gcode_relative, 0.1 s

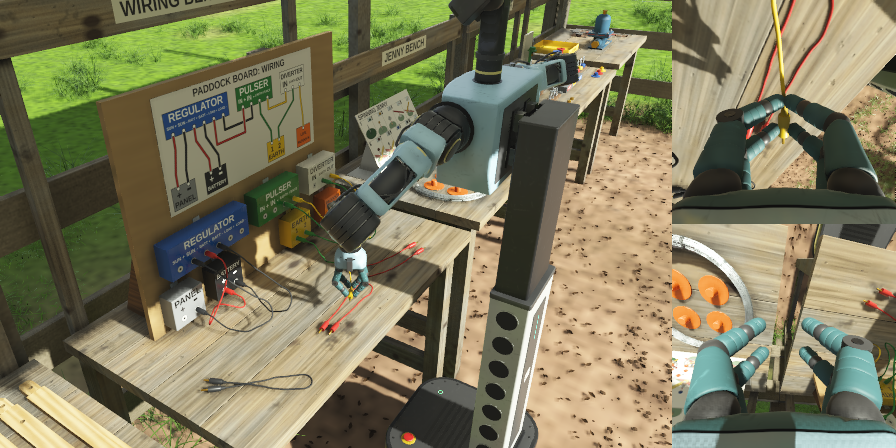R 298 -402 238, 6 2 -100, -18 98 1, 36, tips 19 -26 131, 19 26 131, -19 26 131, -19 -26 131. L 275 252 80, 2 -4 -100, -86 -51 0, 0, tips 19 7 130, 19 -7 130, -19 -12 130, -19 11 130. Base. Camera -414 1303 992, 50 -71 -49, -83 -56 -2

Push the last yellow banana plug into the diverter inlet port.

T1 G91 G1 X0.0 Y0.0 Z0.0 A0.0 B0.0 C0.0 S36.0
T2 G91 G1 X5.0 Y-8.7 Z14.8 A0.0 B0.2 C-3.8 S0.0
